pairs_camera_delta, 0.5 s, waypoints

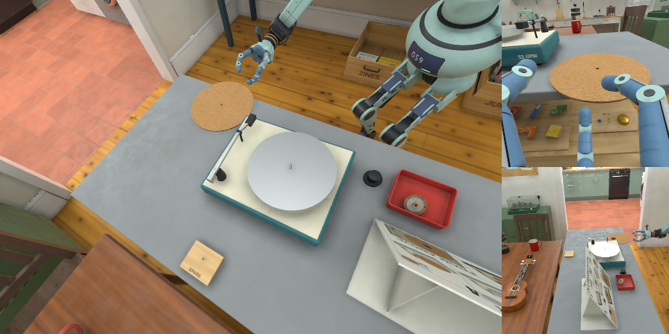R -12 -338 855, -51 82 -27, -60 -11 79, 74, tips 0 -71 147, 27 16 147, -29 16 147. Base. Camera 625, -15 -46 -87

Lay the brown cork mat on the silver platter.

position x=-17 y=-4 z=+37 rotation rx=+1.9 ry=-2.6 rz=+1.3 grip=-22 thumb thumb_x=+0 thumb_y=+32 thumb_z=+0 index index_x=+0 index_y=-1 index_z=+0 middle middle_x=+2 middle_y=-1 middle_z=+0 | base forward=+0 left=+0 turn_left=+0.0
